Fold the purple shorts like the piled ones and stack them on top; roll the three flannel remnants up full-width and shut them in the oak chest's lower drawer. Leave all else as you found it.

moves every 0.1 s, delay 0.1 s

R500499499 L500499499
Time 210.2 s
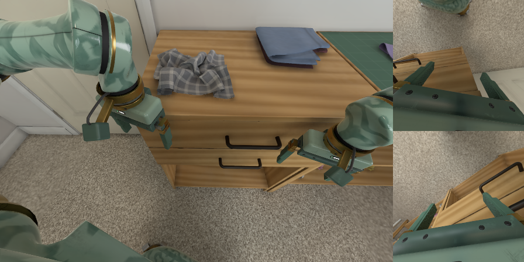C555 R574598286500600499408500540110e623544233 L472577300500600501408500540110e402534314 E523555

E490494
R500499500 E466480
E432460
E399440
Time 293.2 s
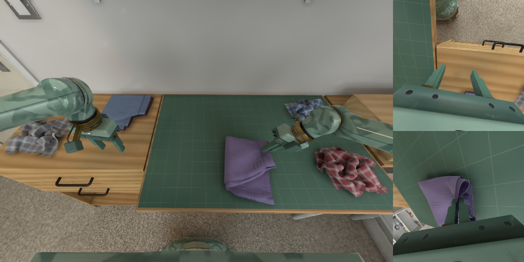C551 R567624322450587505586550491005e632553261 L431606316500600500401500514060e375547270 E500552

R503499499500500504500
R506499499501500508500
R509499498502500511500
R509499498502500512500
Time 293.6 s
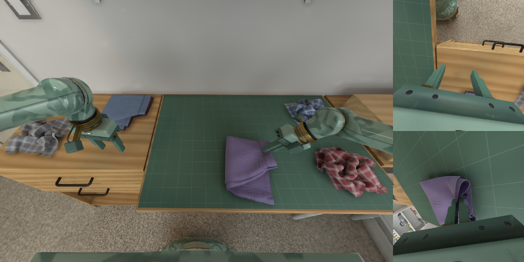C551 R568624322444583506582556491005e633554260 L431606316500600500401500514060e375547270 E500552

R510499498501500512500
R509499498501500513500
R510499499501500513500
R510499499502500512500
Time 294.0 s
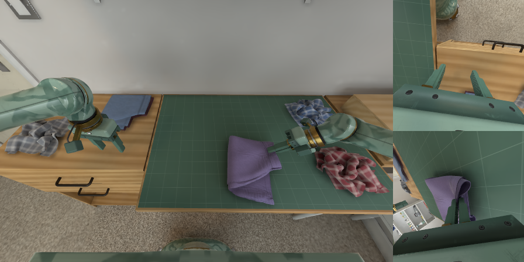C551 R572623321430571507571570492005e634555255 L431606316500600500401500514060e375547270 E500552

R510499498502500510500
R510500498501500508500
R510502498500500507500
R509503498500500506500
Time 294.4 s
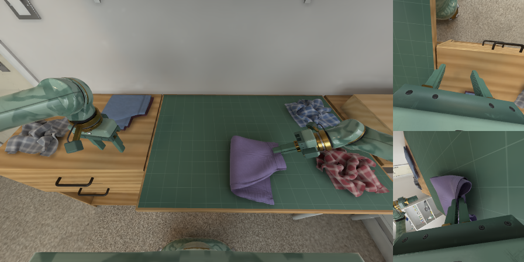C551 R577624321421561508561579493005e635556253 L431606316500600500401500514060e375547270 E500552

R507501499501500504500
hold
hold
hold
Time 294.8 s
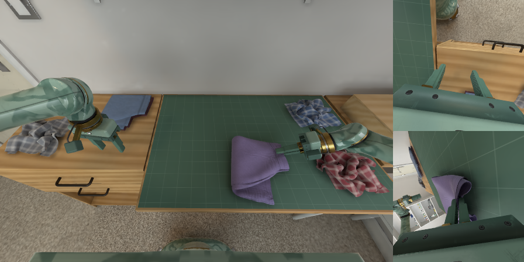C551 R579624321419557509557582494005e634557253 L431606316500600500401500514060e375547270 E500552

R500500500500500500517
hold
hold
hold
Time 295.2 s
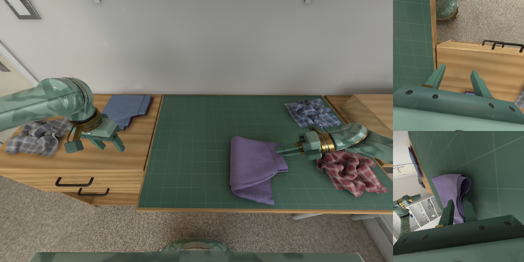C551 R579624321419557509557582494022e634558253 L431606316500600500401500514060e375547270 E500552

hold
R505499498
R511498498500500499500
R516497497500500498500
R517497497
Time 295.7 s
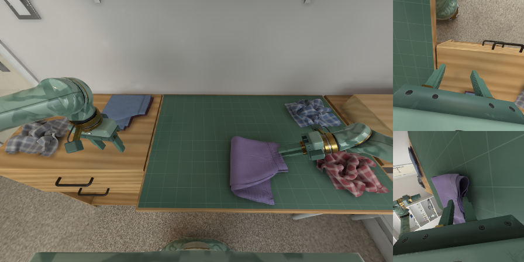C551 R582624320419558509558581494022e635557252 L431606316500600500401500514060e375547270 E500552

R517497497500500499500
R516498497500500498510
R513494498499500494500
R509488498499500490511
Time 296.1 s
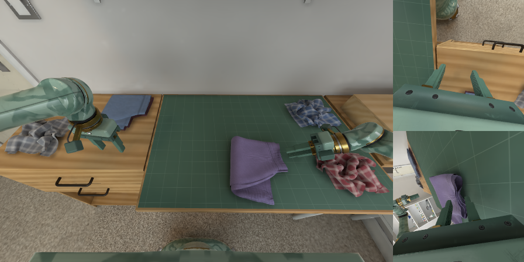C551 R589623319421561509560580494032e636555251 L431606316500600500401500514060e375547270 E500552

R507484499498500487500
R506483499498500486509
R505482498498500485500
R505483498498500486500
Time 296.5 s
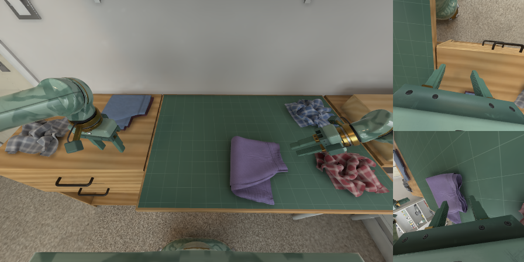C551 R592617319434574507574567492050e637550248 L431606316500600500401500514060e375547270 E500552

R504488499499500490500
R502494499
R501498500500500499500
hold
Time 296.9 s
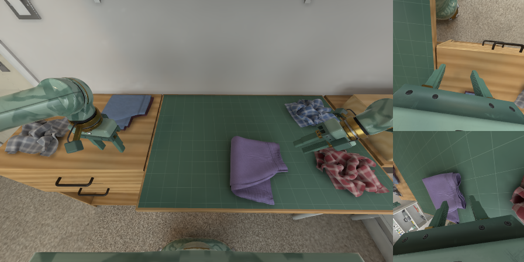C551 R593612318443582506581557491050e638546247 L431606316500600500401500514060e375547270 E500552

hold
R499500499 L514500499
L534502498500500500503
L547503498
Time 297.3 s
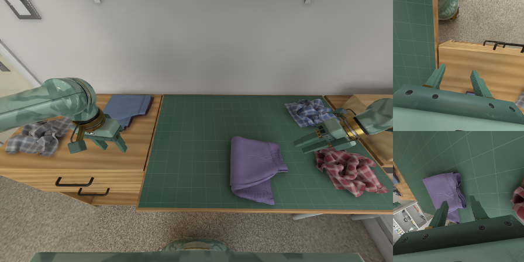C551 R593612319443582506581557491050e639546247 L435606316500600500401500514062e376547272 E500552

L550503498
L549503498500500500500
L548503498
L548503498
